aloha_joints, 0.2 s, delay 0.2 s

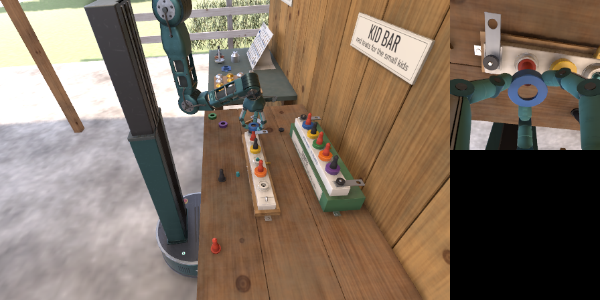R joints 20 -4 121 42 -107 112, 356 -24 140, 0 0 -100, -43 -90 0, 42, tips 0 -26 151, 28 16 151, -25 14 152. Torso joints 840. Base. Camera 155 -908 747, 5 77 -64, 99 -11 -5
[0.344, -0.066, 2.115, 0.733, -1.870, 1.963, 0.28, 0.000, -0.026, 0.151, 0.028, 0.016, 0.151, -0.025, 0.014, 0.152, 0.840, 0.000, 0.000, 0.000]

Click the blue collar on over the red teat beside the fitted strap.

[0.343, -0.102, 1.967, 0.705, -1.731, 1.840, 0.18, 0.000, 0.011, 0.129, -0.020, -0.009, 0.114, 0.023, -0.011, 0.112, 0.840, 0.000, 0.000, 0.000]
